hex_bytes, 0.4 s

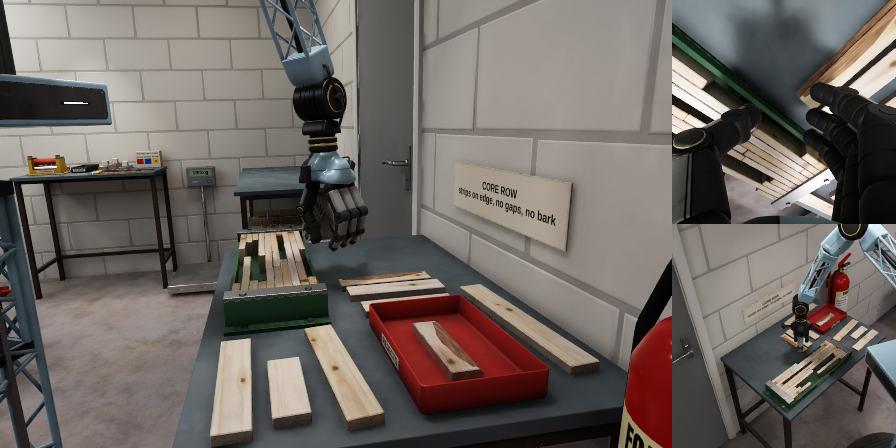R -21 232 905, 4 100 -4, 77 -5 -63, 50, tips 0 -38 176, 30 36 178, 0 36 178, -30 36 178. Camera 336, -1 22 97, 100 3 0

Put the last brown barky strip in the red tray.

9BDA6485E7E87A8E51AB1800800800800800800800800800800800800
